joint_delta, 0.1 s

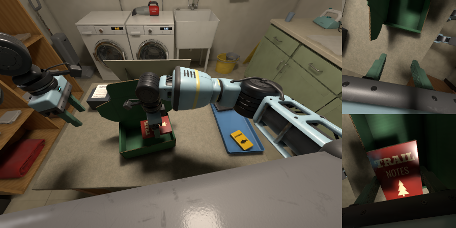R joints 94 12 -85 91 77 -92 -16, 455 0 118, -2 0 -100, 100 6 -2, 85. L joints 100 53 -69 110 94 -98 -28, 456 241 247, -1 -14 -99, -100 -8 2, 54. Torso joints 465. Base. Head -10 52. Camera 150 -13 576, 61 -11 -78, -18 -98 0

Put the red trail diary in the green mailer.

R490440492441481515492494 L500499500500500500501500 B500500500 E501500
